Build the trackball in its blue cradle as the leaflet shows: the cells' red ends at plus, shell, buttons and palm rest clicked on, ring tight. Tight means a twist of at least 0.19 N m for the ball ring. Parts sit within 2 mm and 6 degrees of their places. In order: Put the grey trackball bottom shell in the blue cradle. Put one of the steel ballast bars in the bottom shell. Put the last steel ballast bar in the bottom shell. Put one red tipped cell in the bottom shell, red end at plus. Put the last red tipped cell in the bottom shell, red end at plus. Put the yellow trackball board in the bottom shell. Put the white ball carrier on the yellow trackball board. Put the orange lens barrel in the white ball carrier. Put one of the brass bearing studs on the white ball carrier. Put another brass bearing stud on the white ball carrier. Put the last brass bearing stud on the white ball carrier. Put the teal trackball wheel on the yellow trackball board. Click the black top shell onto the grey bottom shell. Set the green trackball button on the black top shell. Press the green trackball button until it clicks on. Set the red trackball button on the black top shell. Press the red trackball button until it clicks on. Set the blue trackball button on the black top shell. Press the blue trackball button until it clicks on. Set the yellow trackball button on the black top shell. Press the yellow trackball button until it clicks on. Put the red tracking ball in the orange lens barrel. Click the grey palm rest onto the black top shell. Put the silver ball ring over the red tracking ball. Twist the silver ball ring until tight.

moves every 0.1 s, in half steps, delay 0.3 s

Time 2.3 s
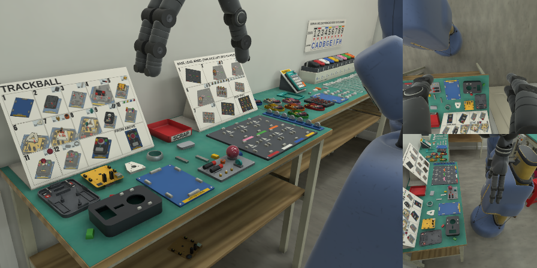C522 R503522378500600499421500439152t500408677i515590678m485590678e604475441

R502498499
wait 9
B500500505
B500500516
B500500531
B500500545
B500500557
B500500565
B500500569
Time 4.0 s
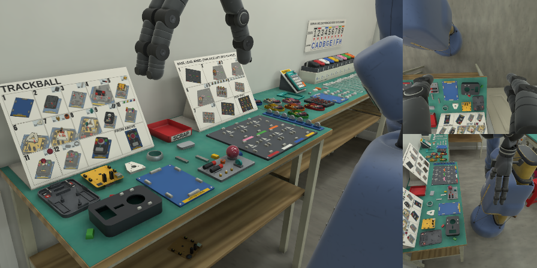C522 R505522370500600499425500433152t500408677i515590678m485590678e600475439

B500500569
B500500566
B500500558
B500500547
B500500533
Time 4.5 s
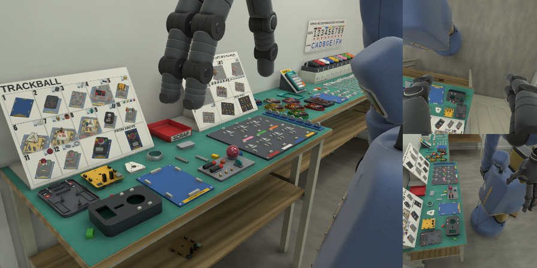C522 R514522344500600500442500418152t500408677i515590678m485590678e592475434

B500500517
hold
hold
B500500500
hold
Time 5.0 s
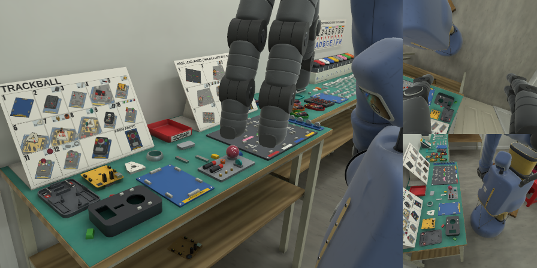C522 R524522328500600500456500410152t500408677i515590678m485590678e587475429

hold
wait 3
R491508512500506500500t500508500i500492500m500492500
R482516522500510500500t500512500i500488500m500488500e500498500
R488510515t500511500i500489500m500489500
R497502503t500509499i500490499m500490499
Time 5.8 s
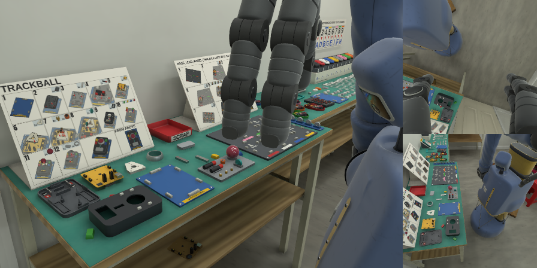C522 R523523329501600500454500411152t500410677i515588679m485588679e588474429

Rt500506499i500489499m500489499
Rt500506500i500489500m500489500
Rt500506500i500488500m500488500
Rt500507500i500488500m500488500
Rt500508500i500488500m500488500
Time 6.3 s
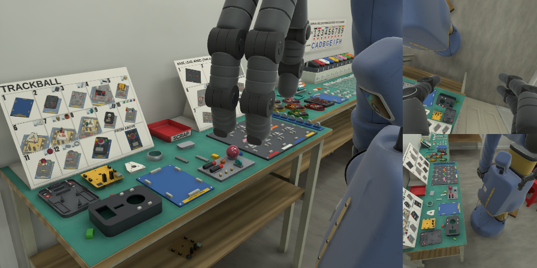C522 R521525331501600500452500412120t500426677i515568678m485568678e587474429

Rt500509500i500488500m500488500
R502496499t500509500i500488498m500488498
R504496499t500509500i500488493m500488493
Rt500509500i500488487m500488487
Rt500510500i500490485m500490485
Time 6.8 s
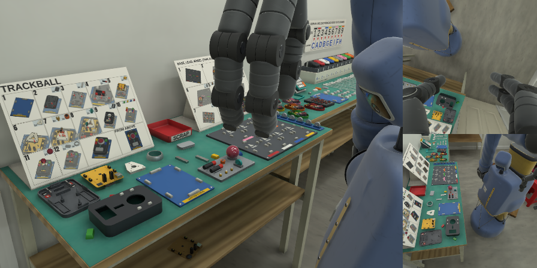C522 R521525331501600500452500412092t500437677i515552678m485552678e587474429

Rt500510497i500496493m500496493
Rt500512490i500498495m500498495
Rt500512485
Rt500511490i500498499m500498499
Rt500509500i500495498m500495498
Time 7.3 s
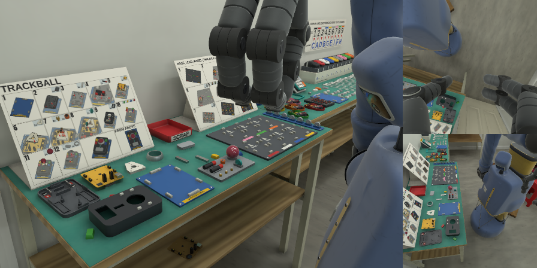C522 R521524331501600500452500412060t500452675i515535663m485535663e587474429

R497502503500504500500t500499499i500500499m500500499
R494504509t500499496i500500499m500500499
Rt500498495i500503500m500503500
hold
R502500499t500499498
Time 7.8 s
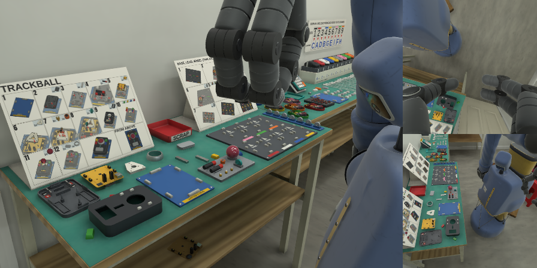C522 R520525332501600500450500413045t500465664i515532660m485532660e587474429

Rt500500499
hold
R502498499502502500500
R500498500500504500500
R498500500498506500500
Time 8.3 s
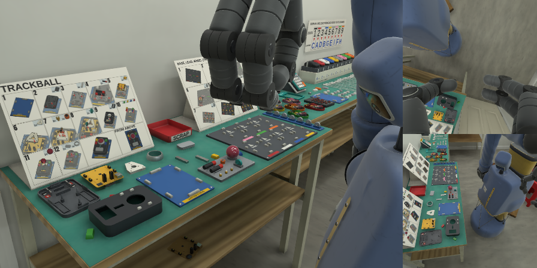C522 R520525333501600500450500413048t500464659i515535660m485535660e587474429

R496500501499512498500
R491500502499516498500
R487502503497520497500
R485502502495526495500
R479504501495530495500
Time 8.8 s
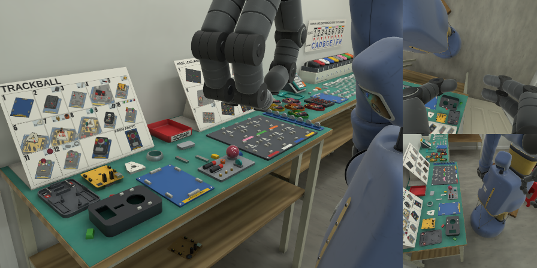C522 R518526333502600499443500418048t500464659i515535660m485535660e586475430

R474506504496534493500e492500515
R472506505496538493500
R465506508494542492500
R459510508494548492500
R453512513496550493500e495500519
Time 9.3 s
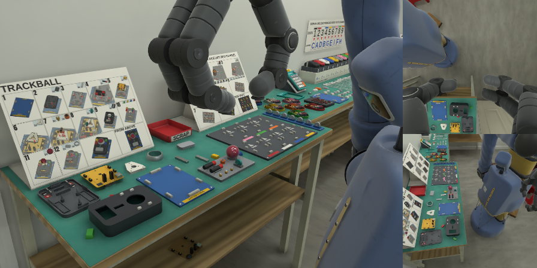C522 R513527333507600494423502436048t500464659i515535660m485535660e583475433

R453512515496552493500
R447514520494556492500
R440518524496558493500
R437522529496560491500
R436524533498562491500e491500529
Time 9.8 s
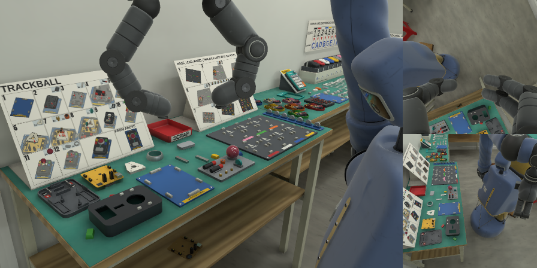C522 R500531337512598486403508478048t500464659i515535660m485535660e578476439

R431526542498564491500
R429530550500568494500
R427534558501568494500
R433534561502566492500
R434538566504566493500e482508529
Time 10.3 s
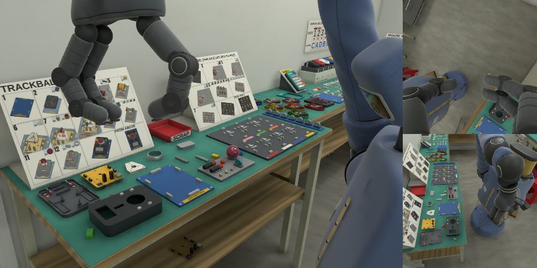C522 R481538346511597476408519535048t500464659i515535660m485535660e572477447

R438540573506566493500
R443542578506566493500
R448542582508562494500e484508523
R453542585510560494500e482510520
R462544585510560492500e483508518
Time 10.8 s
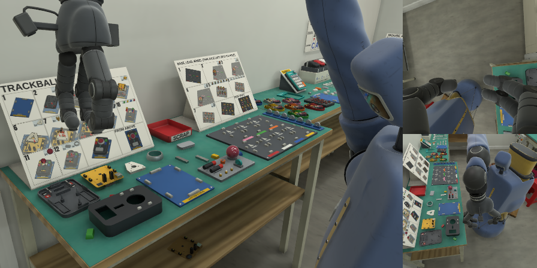C522 R462549365504597474449524583048t500464659i515535660m485535660e567480455

R468542585512556493500e486508515
R474540584512552495500e484508513
R481538584514550495500e486510513
R485536581514548495500e487508511
R491534574512544495500e486508507
